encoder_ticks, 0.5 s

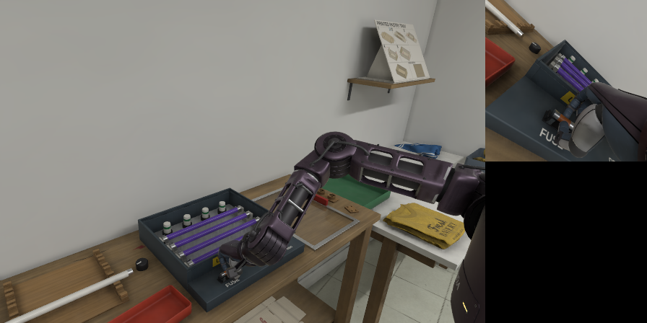R joints 98 12 -125 93 53 -79 125, 569 -51 40, 13 -9 -99, 85 -50 16, 1, tips 15 28 90, 16 46 92, 5 37 54, -8 35 48, -18 35 43. Torso joints 656. Base. Camera 307 511 591, 36 -85 -38, -91 -40 4
3159,2185,627,3104,2646,1153,3468,1,15,28,90,16,46,92,5,37,54,-8,35,48,-18,35,43,656,0,0,2048

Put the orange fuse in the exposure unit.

3194,2191,625,3109,2717,1191,3442,10,14,24,90,15,55,91,5,38,59,-8,33,53,-18,33,46,656,0,0,2048
